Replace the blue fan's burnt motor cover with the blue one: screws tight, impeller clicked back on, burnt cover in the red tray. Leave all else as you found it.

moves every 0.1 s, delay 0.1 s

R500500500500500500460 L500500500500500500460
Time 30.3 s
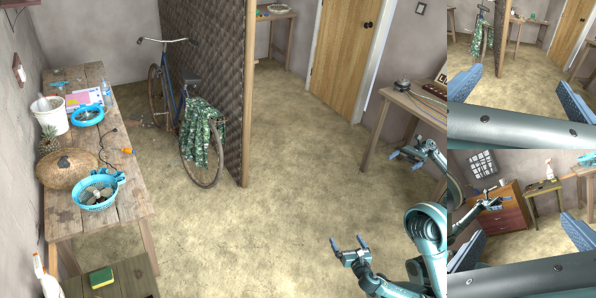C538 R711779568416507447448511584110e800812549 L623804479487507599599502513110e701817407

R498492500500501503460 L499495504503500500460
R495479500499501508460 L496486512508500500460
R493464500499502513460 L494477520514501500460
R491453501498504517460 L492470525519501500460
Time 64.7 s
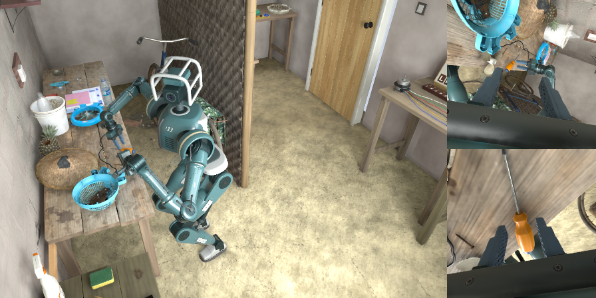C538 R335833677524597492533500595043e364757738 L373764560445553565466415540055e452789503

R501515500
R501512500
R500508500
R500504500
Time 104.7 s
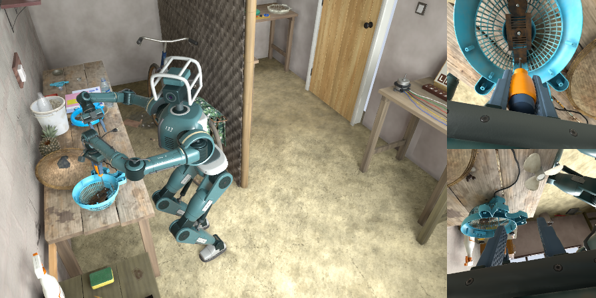C538 R323781641541576449581496559046e347768721 L335795577496600496425500567029e397753535

L498499502500554501500
L499499503500554501500
L500500503500554500500e502499498
L500500503500550500500
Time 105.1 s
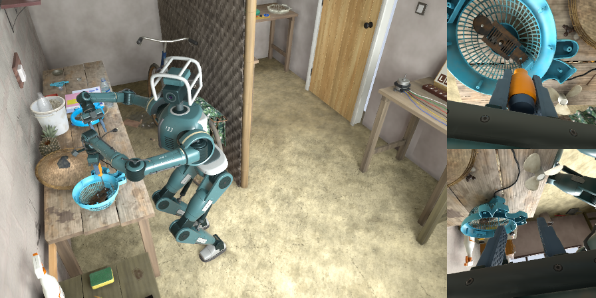C538 R323781641541576449581496559046e346768721 L334795578495600500496500600029e397754534

L500500502500532500500
hold
L500500500500502500500
hold
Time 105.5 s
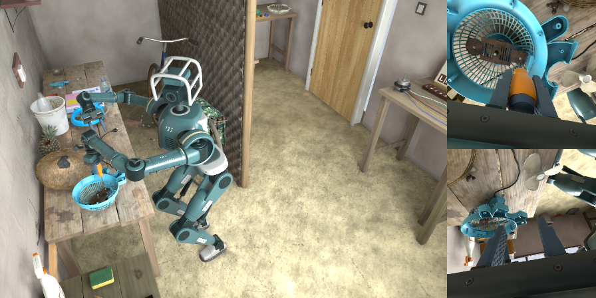C538 R323781641541576449581496559046e346768721 L334795578495600502534500594029e397753534

hold
L500502500
L499504501
L500506501
L500506500
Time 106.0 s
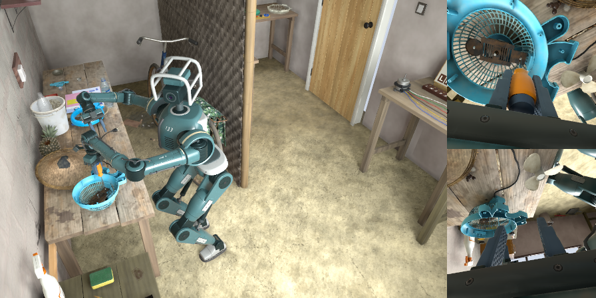C538 R323781641541576449581496559046e346768721 L334796578495600502534500594029e397754534

L501506500
L501508499500496500500
L500508498500477499500
L500509497500457499500
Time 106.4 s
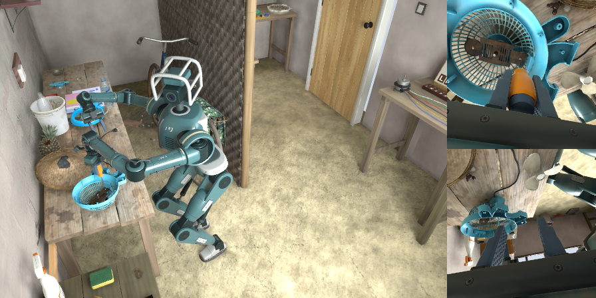C538 R323781641541576449581496559046e346768721 L334796579495600501532500595029e397754534

L501509496500447499500e501502499
L501509496500447499500e501501499
L501509497500465499500
L501509499500486499500
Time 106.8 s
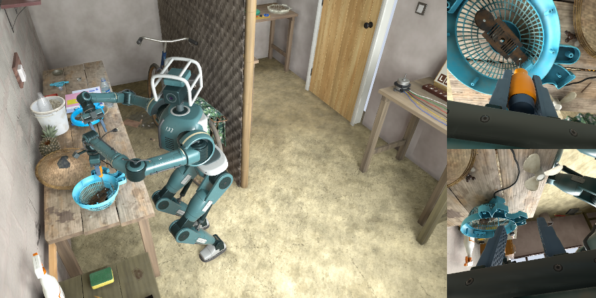C538 R323781642541576449581496559046e346769721 L334796577494600499466499594029e397754534

hold
hold
L501509499500477498500
L502509498500455498500
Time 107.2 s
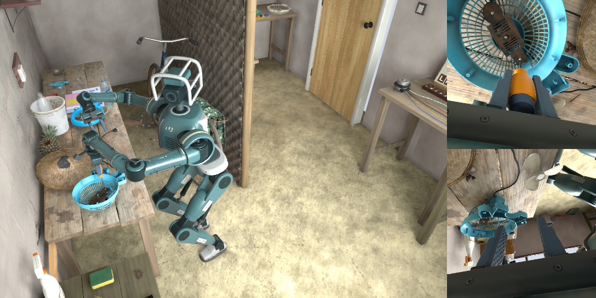C538 R323781641541576449581496559046e347768721 L335796577494600498455499589029e397754534

L503509498500446498500
L504509498500445498500e500503501
L504509499500445498500e500502501
L504508499501444498500
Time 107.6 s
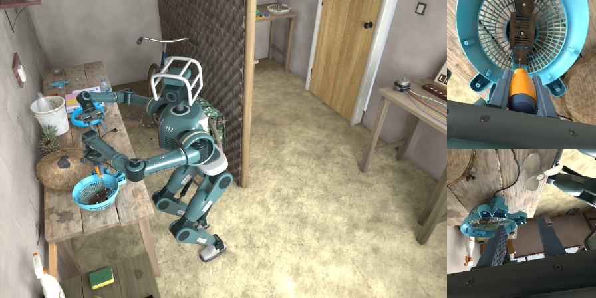C538 R323781641541576449581496559046e346769721 L335796577497600495408499540029e397754535

L504508500501444498500
L504508501501444498500
L503508502500445498500
L503508502500445498500e498504502
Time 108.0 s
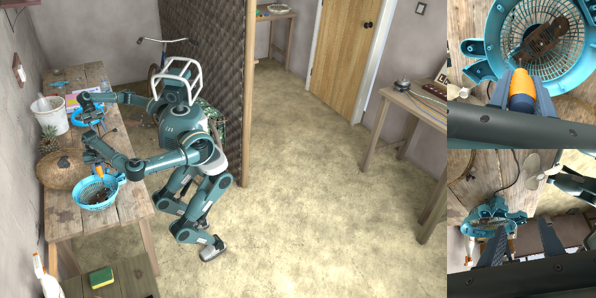C538 R323781641541576449581496559046e346769721 L337796576501600495408499461029e396755535

Re500499500 L502508503501445498500e499504499
L502508503501445499500e499506500
L501508503501444498500e499508500
L500508503501444498500e500507499
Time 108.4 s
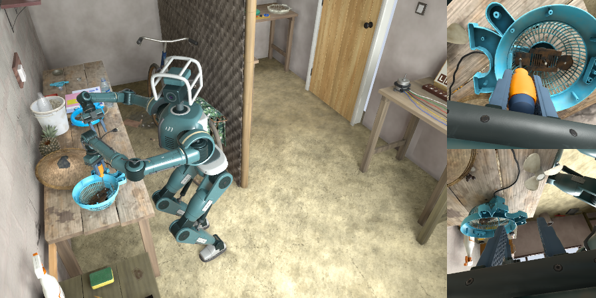C538 R323781641541576449581496559046e347768721 L338796578504600498472499404029e396756536

L500508503501445499500e500507499
L499508503501445499500e501506497
L499508503501445499500
L498508503501444499500
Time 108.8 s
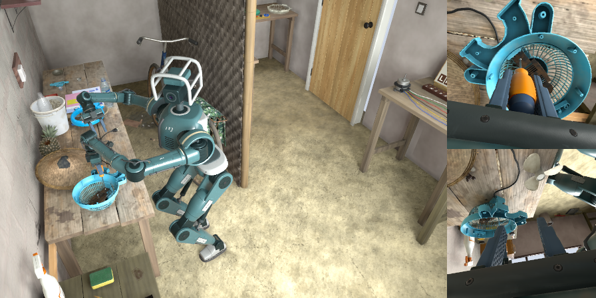C538 R323781642541576449581496559046e346769721 L338796579504600501539500408029e396757536

L497508502501444499500
L497508501501444499500
L497508500501445499500e500503498
L496508500501445499500
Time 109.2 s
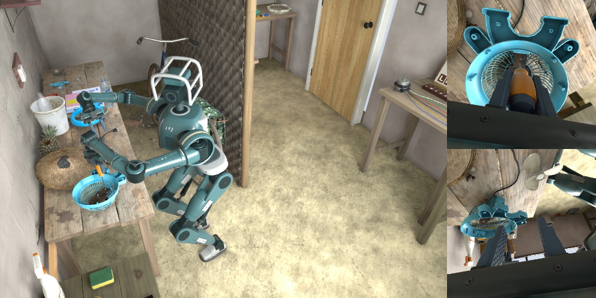C538 R323781641541576449581496559046e346769721 L337796580501600504593500464029e396758535

L497508499501445499500
L497508499500448499500
L498508499500466499500
hold
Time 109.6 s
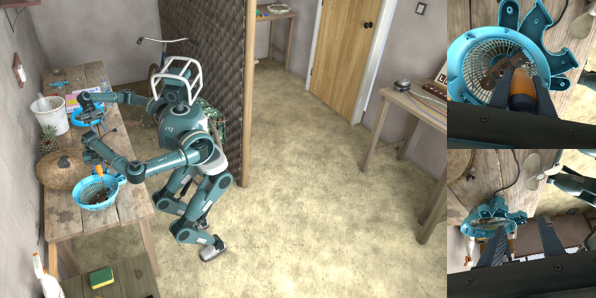C538 R323781641541576449581496559046e346769721 L335796580498600504592501540029e396758535

hold
hold
L500502499
L500495499
L500485499
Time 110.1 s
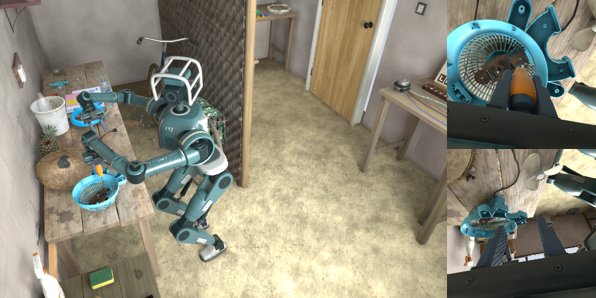C538 R323781641541576449581496559046e346769721 L335796580497600504587500550029e396759535

L499476498500501500500
L497477490500508500500
L494481480500515500500
L490489470500519500500
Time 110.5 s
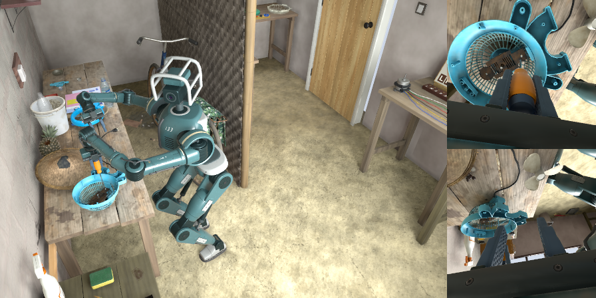C538 R323781641541576449581496559046e346769721 L334788578498600504589500546029e396754536

L488496464500519501500e504491494
L487501460500519501500
L488502461500519501500
L489507467500520500500
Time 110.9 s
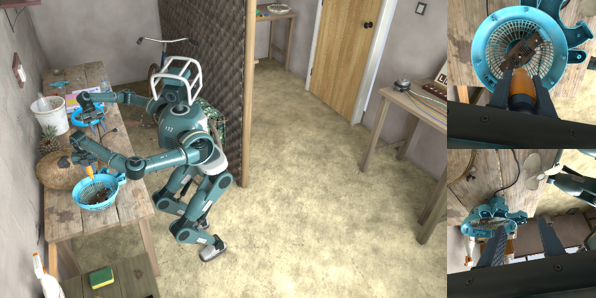C538 R323781641541576449581496559046e346768721 L329785563499600505598500519029e397751534

L492512475500520500500
L496515486499520501500
L500514495499522501500
L502508499500534500500
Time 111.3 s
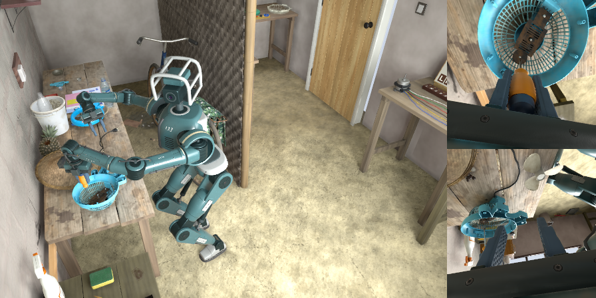C538 R323781641541576449581496559046e346768721 L326790552501600505600500490029e397752534

L502503500500547500500
L503500500500553501500e499496501
L503500499500555501500
L502500497500555501500
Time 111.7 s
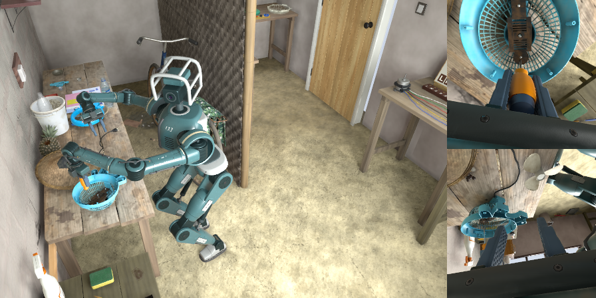C538 R323781641541576449581496559046e346768721 L327792552503600504575500434029e397753534

L501500497500555500500
L501500497500554500500
L500499497500555501500e500496500
L500500497500555501500
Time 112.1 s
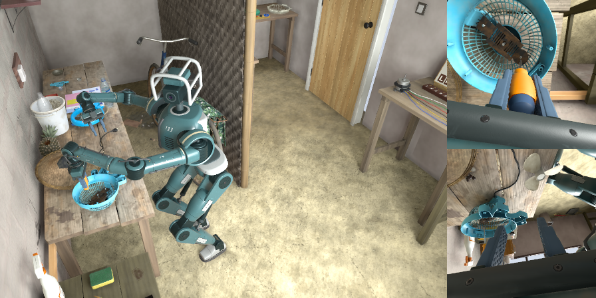C538 R323781641541576449581496559046e346769721 L327792551505600500504500400029e397752535

L499500496499555501500
L498500497500555501500
L498500498500555500500e503496498
L498500498500555501500
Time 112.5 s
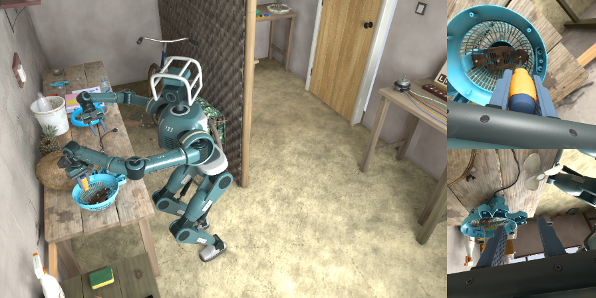C538 R323781641541576449581496559046e346769721 L327792549503600497430500429029e397752534

L497499499500555501500
L496500499500555501500
L497500500500555500500
L497500500500555501500e502498497
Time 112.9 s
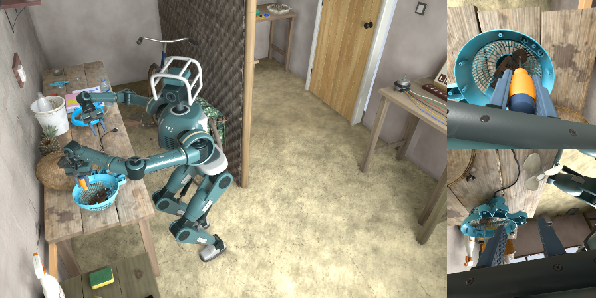C538 R323781641541576449581496559046e346768721 L326792549500600495400500502029e398751533

L497500501500555501500
L497499502500555501500
L497499503500555501500
L498500503500555501500
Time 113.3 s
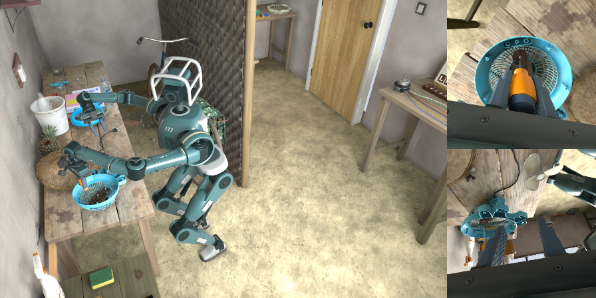C538 R323781641541576449581496559046e346769721 L324792549496600497433500574029e398751532

L499500502499551501500e501498498
L500500501500532501500
L500500501500512500500
hold
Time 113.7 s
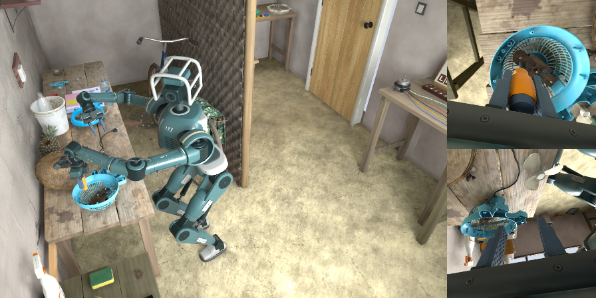C538 R323781641541576449581496559046e346768721 L324792550495600500494500600029e399751532

hold
L501503500500500500500
L501508500
L501509500
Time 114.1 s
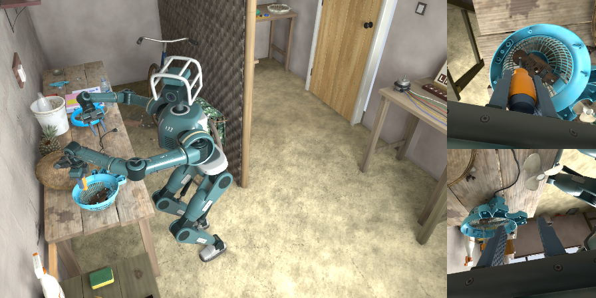C538 R323781641541576449581496559046e347768721 L324793550495600500496500600029e399751532

L501507500
hold
hold
L500500500
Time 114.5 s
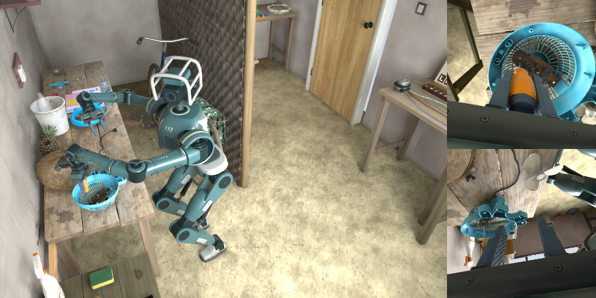C538 R323781641541576449581496559046e347768721 L324796550495600500496500600029e399753531

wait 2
L500502500
L500505500
L500506500
L501506500
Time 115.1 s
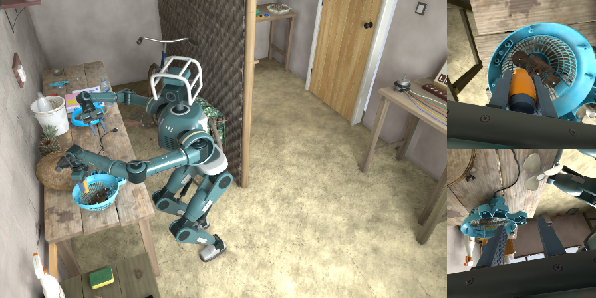C538 R323781641541576449581496559046e347768721 L324797550495600500496500600029e399753531

L501507500
L501509500500496500500
L501509499500477499500
L501510498501457498500
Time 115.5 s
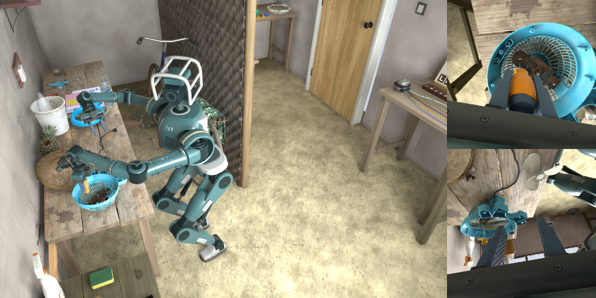C538 R323781642541576449581496559046e347768721 L325797550494600499490500599029e399754530

L501510497501447498500e499502502
L502510497500448498500
L502510498500466499500
L501510499500486499500
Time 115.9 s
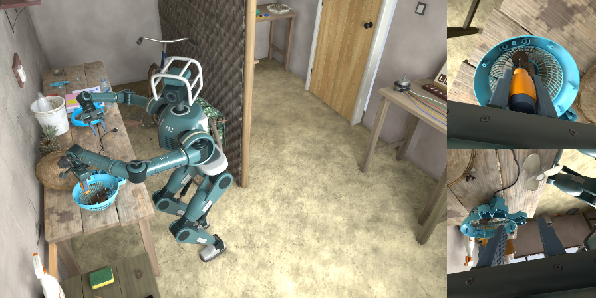C538 R323781642541576449581496559046e346769721 L325797549496600496429500570029e399754531

hold
hold
L502510499500477499500
L503510498500455498500
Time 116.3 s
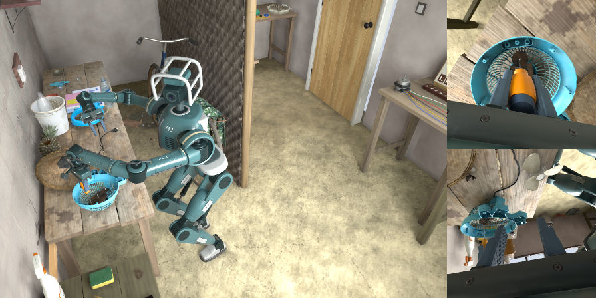C538 R323781642541576449581496559046e346769721 L325797549496600496423499564029e399754531

L503510498501446498500
L504510499501445498500e498504502
L504510500500444498500e499501502
L504510501500445498500
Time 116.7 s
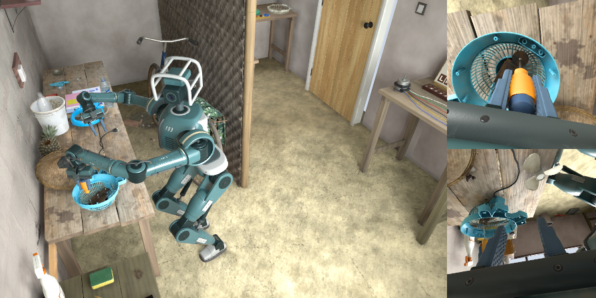C538 R323781641541576449581496559046e346769721 L326797549499600495400499492029e398754532

L503510501500445498500
L503509501501445498500
L503509502501445498500
L503509502501445498500
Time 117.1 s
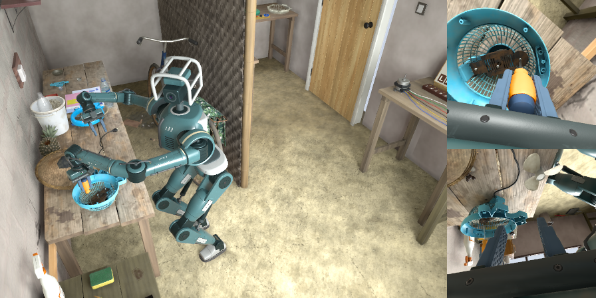C538 R323781642541576449581496559046e346769721 L327797549502600497436499424029e398755532

L502509503501445498500e499505501
L501509503501444498500e500503500
L500509503501444498500
L500509503501445498500
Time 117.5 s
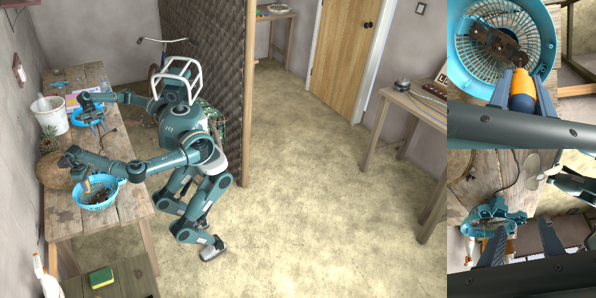C538 R323781642541576449581496559046e346769721 L328797551503600500510500400029e398755533

L499509503501445498500
L499509502501445498500
L498509502501445498500e501505498
L498509501501445498500e501503498
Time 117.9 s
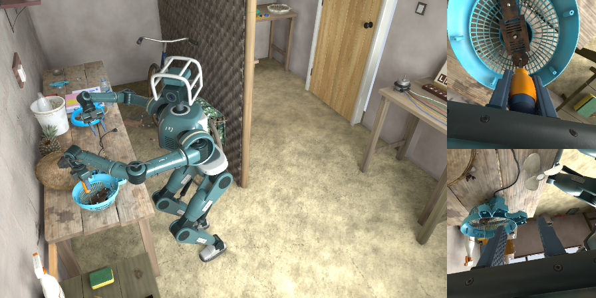C538 R323781642541576449581496559046e346769721 L327797552502600503577501436029e398757533

L498509501501444498500
L498509500501444498500
L497509499501445498500
L497509499501445498500
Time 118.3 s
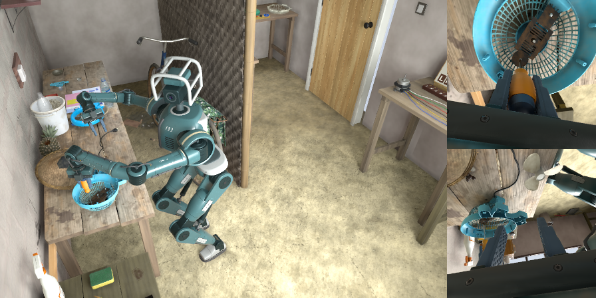C538 R323781642541576449581496559046e346769721 L326797552498600505599501511029e398758532

L498509499501444498500e502506498
L498509498500448499500e503504497
L499507498501467499500
L499504499501487499500
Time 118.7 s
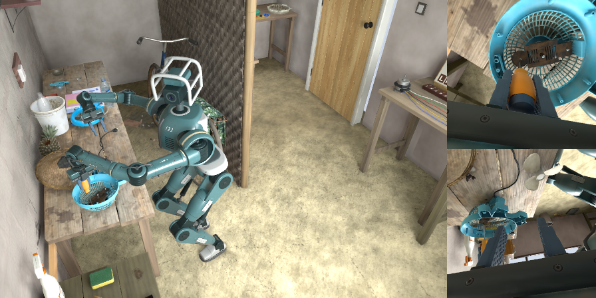C538 R323781642541576449581496559046e346769721 L325797552495600503567501575029e399758531

L499499500
L500496500500502499500
L501495501500521500500
L502497502500542500500
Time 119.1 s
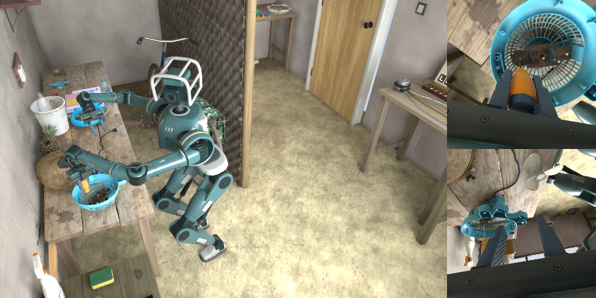C538 R323781641541576449581496559046e346769721 L325796551496600504567500575029e398758532

L502499502500552501500
L503500502500554501500e500495501
L504500500500554501500
L503499499500553501500
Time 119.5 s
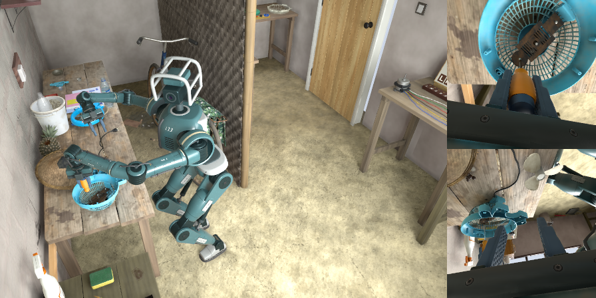C538 R323781641541576449581496559046e346769721 L326796552500600505600500508029e398757532

L503500499500554500500
L503500499499554500500
L502500498499554501500
L502500497500554501500e499496501
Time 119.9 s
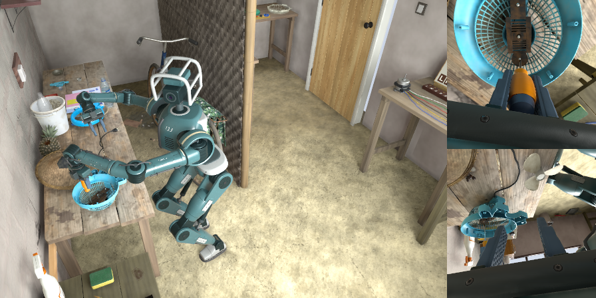C538 R323781641541576449581496559046e346769721 L327795552503600503576500435029e397756533

L502500497500554500500
L501500497500554500500
L500500498500554501500
L499500497500554501500e501494499
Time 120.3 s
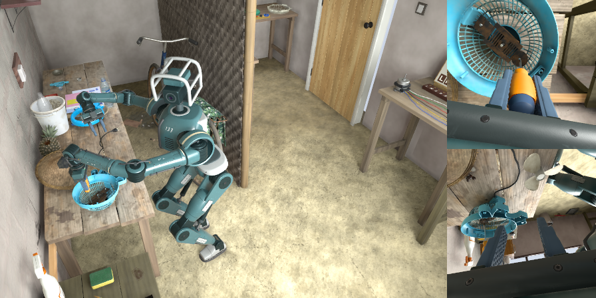C538 R323781641541576449581496559046e346769721 L328796550505600500506500400029e397755534

L499500497500554501500
L499499497500554501500
L498501498500554500500
L497500498500554500500
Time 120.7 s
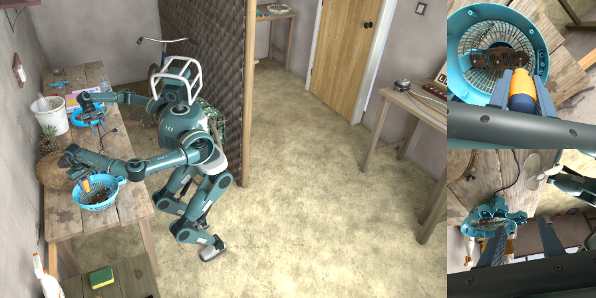C538 R323781641541576449581496559046e347768721 L327796549504600497433500426029e397754533

L497500499500554501500
L497500499500554501500e504496496
L497500499500554501500
L497499500500554501500
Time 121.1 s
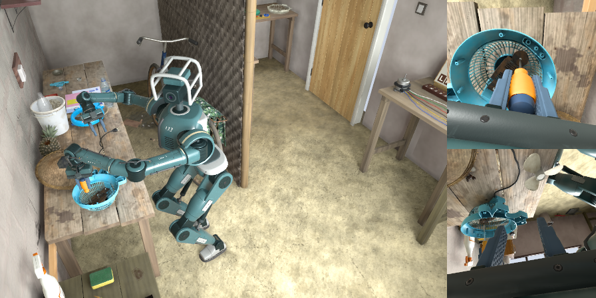C538 R323781641541576449581496559046e347768721 L326796549500600495400500497029e398753533

L497499501500554501500
L497500502500554501500
L498500503500554501500
L498500503499554501500e501497498
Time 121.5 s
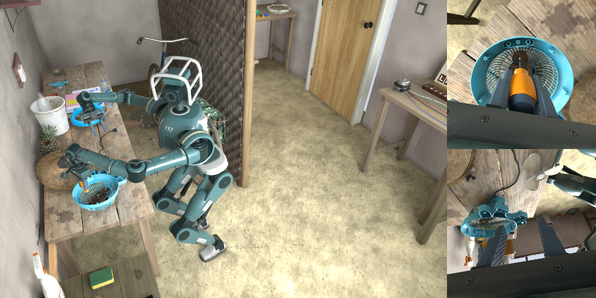C538 R323781641541576449581496559046e347768721 L325796550496600497435499576029e399754531

L499500502499554500500
L499500502500550500500
L499500502501532500500
hold
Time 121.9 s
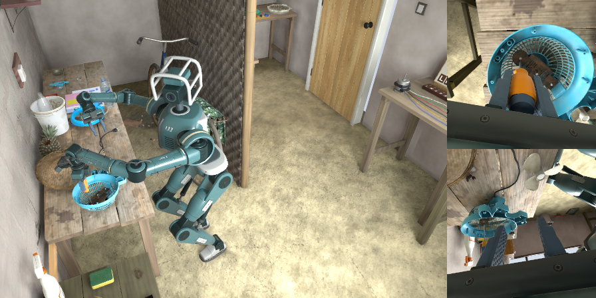C538 R323781641541576449581496559046e347768721 L324796550495600500494500600029e399753531

hold
hold
L500502500
L500504499
L500505499
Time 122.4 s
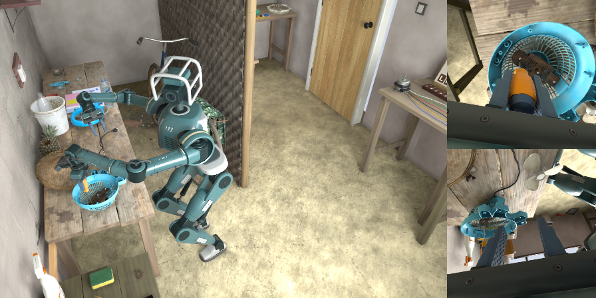C538 R323781641541576449581496559046e347768721 L324796551495600500498500600029e399753531

L501505500
L501506500
L501508500500497500500
L501509498500478499500
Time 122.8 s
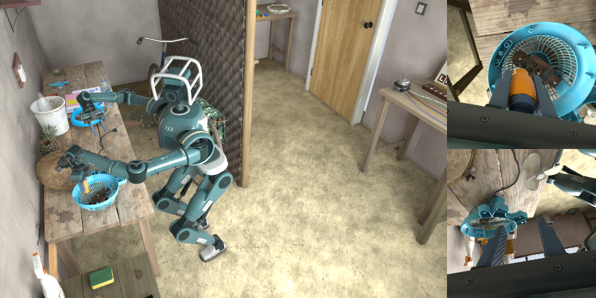C538 R323781641541576449581496559046e347768721 L324797550495600500498500600029e399754531

L501509497500458499500
L502509497500448499500e500503500
L502509497500445499500e499502501
L502509497501444498500e499501502
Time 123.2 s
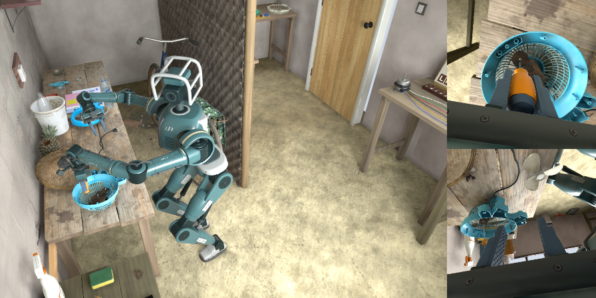C538 R323781642541576449581496559046e346769721 L325797550495600497451500587029e399754531

L503509497501444498500
L504509498500444499500
L504509499500444498500
L504509500501444498500
